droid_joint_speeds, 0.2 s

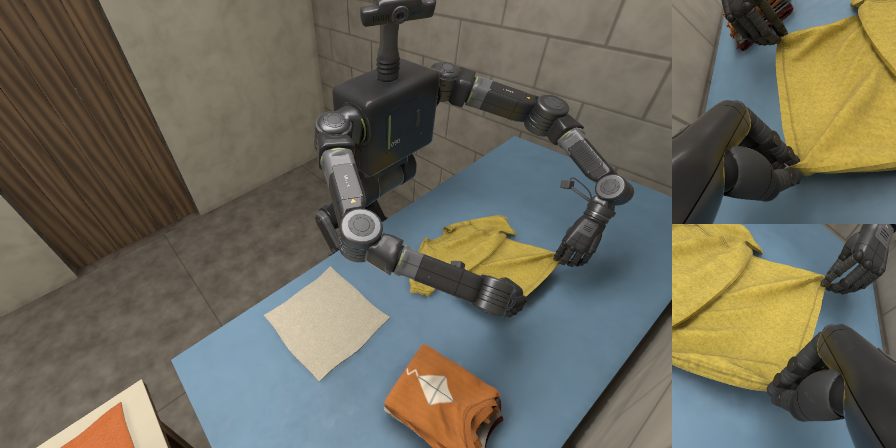R joints 75 30 -88 59 121 -66 -71, 532 -130 870, -10 4 -99, 0 100 4, 0, tips 13 42 125, 22 45 124, 3 53 126, -12 47 121, -28 49 109. L joints 76 30 -89 56 122 -62 -66, 559 140 871, -9 -6 -99, -17 98 -4, 0, tips 16 -37 126, 22 -50 126, 4 -49 126, -12 -47 122, -28 -49 109. Torso joints 324. Base. Camera 756 -721 1712, -61 39 -69, 61 79 -9

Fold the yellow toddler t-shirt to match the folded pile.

[0.00, -0.01, 0.03, -0.03, -0.08, 0.12, -0.04, 1.00, 0.000, 0.000, 0.000, 0.000, 0.000, 0.000, 0.000, 0.000, 0.000, 0.000, 0.000, 0.000, 0.000, 0.000, 0.000, 0.00, -0.01, 0.02, -0.01, -0.09, 0.12, -0.11, 1.00, 0.000, 0.000, 0.000, 0.000, 0.000, 0.000, 0.000, 0.000, 0.000, 0.000, 0.000, 0.000, 0.000, 0.000, 0.000, 0.000, 0.000, 0.000, 0.00]
